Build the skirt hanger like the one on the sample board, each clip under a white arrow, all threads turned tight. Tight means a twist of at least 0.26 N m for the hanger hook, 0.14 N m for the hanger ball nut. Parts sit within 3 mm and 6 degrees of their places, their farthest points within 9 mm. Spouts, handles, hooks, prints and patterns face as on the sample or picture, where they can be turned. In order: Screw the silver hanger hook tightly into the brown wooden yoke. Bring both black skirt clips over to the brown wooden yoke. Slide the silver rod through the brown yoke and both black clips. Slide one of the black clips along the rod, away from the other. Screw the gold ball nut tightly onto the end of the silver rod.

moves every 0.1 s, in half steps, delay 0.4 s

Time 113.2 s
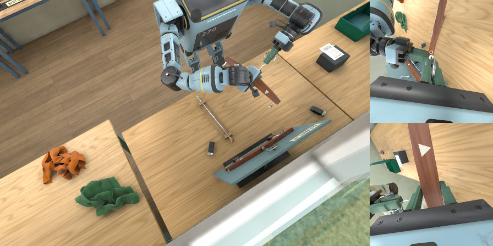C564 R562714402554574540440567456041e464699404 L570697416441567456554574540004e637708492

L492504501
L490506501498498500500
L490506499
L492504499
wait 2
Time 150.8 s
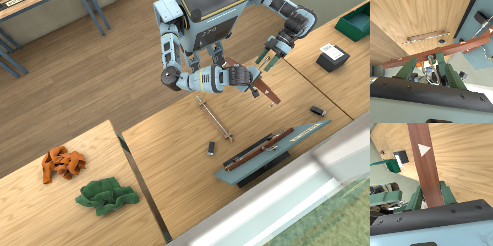C564 R562714402554574540440567457041e464699404 L566701414441566454542477412069e635710491

L500498500562430547500
L500500500562430547500
L500500500564430548500
L500500500564430548500e502498500
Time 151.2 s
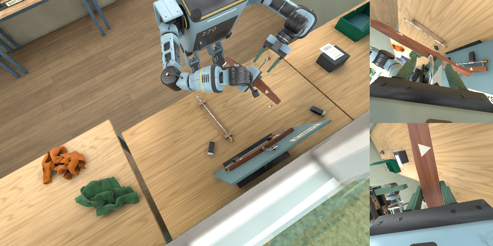C564 R562714402554574540440567457041e464699404 L566701414441567454578533447069e635709491

L500500500562430547500
L500500500562430547500
L500500502562430547500
L500502500562430547500
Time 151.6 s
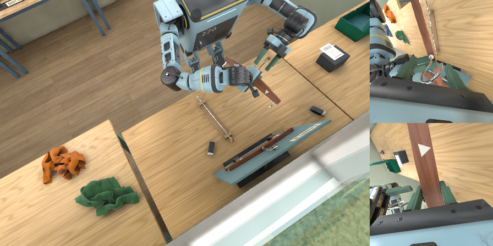C564 R562714402554574540440567457041e464699404 L566701414441567455570571513069e635710491

L500500500562430547500
L500500500564430548500e502498500
L500500500562430547500
L500500500560432547500
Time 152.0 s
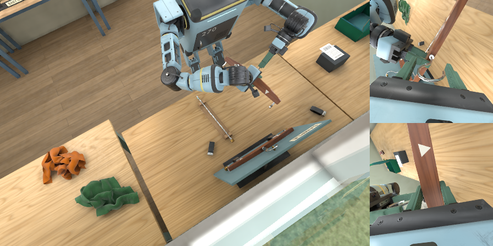C564 R562714402554574540440567457041e464699404 L566701414441567455521567571069e635710491

L500498502549444537500
L500500500534462527500
L498498500518480515500
hold
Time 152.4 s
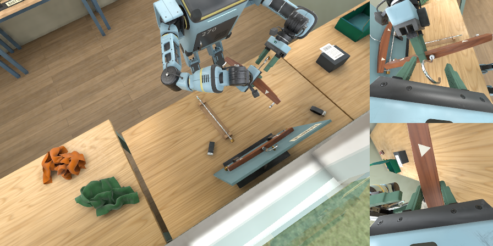C564 R562714402554574540440567457041e464699404 L566701414441567455461525589069e635710491

L500500500
L500500500500500500460
L500500500500500500460
L500500500500500500460
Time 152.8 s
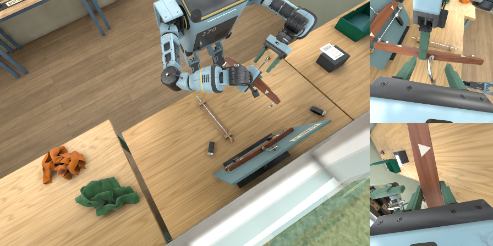C564 R562714402554574540440567457041e464699404 L566701414440567455444505582069e635711491

L500500500500500500460
L500500500500500500462
hold
hold
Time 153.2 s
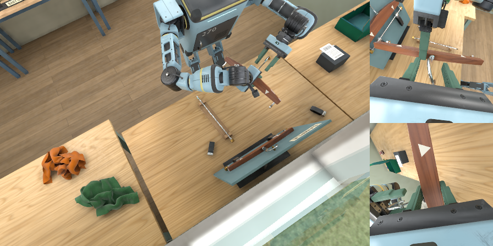C564 R562714402554574540440567457041e464699404 L566701414440567455444505582038e635711491

R500498500500500500500
hold
hold
hold
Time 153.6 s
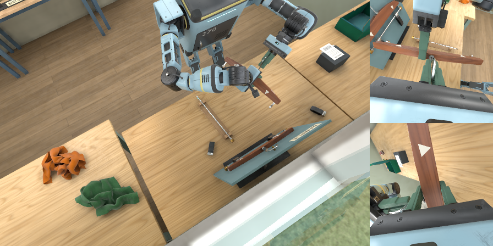C564 R562714402554574540440567456041e464699404 L566701414440567456444505583004e635711490

L500500500485514490500
L500500500471532478500
L500500500454550465500
L500500500442564455500
L500500500434570450500
L500500500434572450500
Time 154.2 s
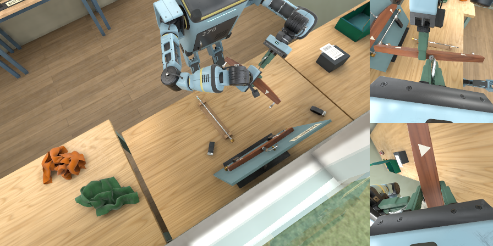C564 R562714402554574540440567456041e464699404 L566701414440567455454517587004e635711491

L502500500434572450500
L502500498434572450500
L500500498434572450500
L500500500432572450500
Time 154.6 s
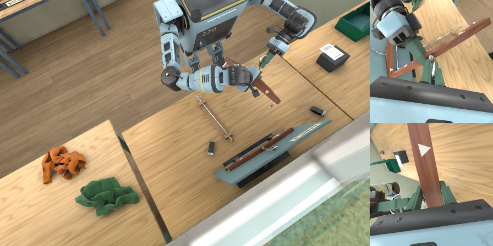C564 R562714402554574540441567456041e464699404 L566701414441567455512562577004e635710491

L500500500432572450500
L500500500432572450500e505494505
L502500500432572450500
L502500500432572450500
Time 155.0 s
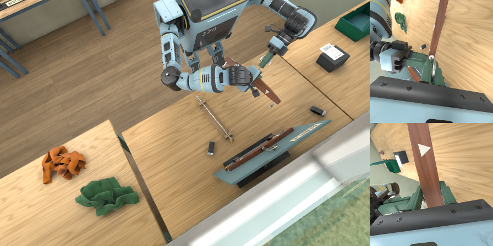C564 R562714402554574540440567456041e464699404 L566701414440567455566573521004e635710491

L500500498434572450500
L500500498434572450500
L500500500432572452500
L500500500432572452500
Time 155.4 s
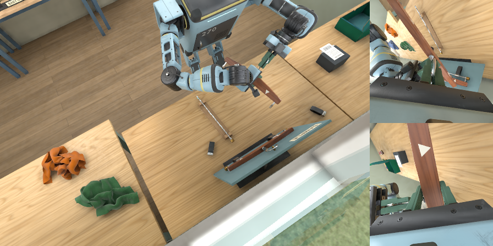C564 R562714402554575539440567456041e464699404 L566701414440567455579538451004e635709491

L502500500432572452500
L500500500434572450500
L500500500434572452500
L500500500434570452500
